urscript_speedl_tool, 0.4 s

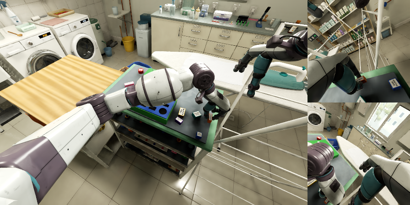R 348 298 367, 0 100 0, 14 0 99, 119, tips 21 -14 152, 30 130 154, 6 130 155. L 288 516 341, -1 100 0, -98 -1 19, 1, tips 21 -42 153, 24 -74 155, 9 -54 89. Camera 575, 0 77 64, 100 0 0

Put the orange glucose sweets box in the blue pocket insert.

speedl(in_tool([0.000, 0.000, 0.000, 0.00, 0.00, 0.00]), a=5) # right
rq_move(0) # right
set_thumb([0.000, 0.000, 0.000]) # right
set_index([0.000, 0.000, 0.000]) # right
set_middle([0.000, 0.000, 0.000]) # right
speedl(in_tool([-0.017, 0.144, -0.114, 0.01, -0.15, -0.81]), a=5) # left
rq_move(255) # left
set_thumb([0.000, 0.000, 0.000]) # left
set_index([0.000, 0.000, 0.000]) # left
set_middle([0.000, 0.000, -0.010]) # left
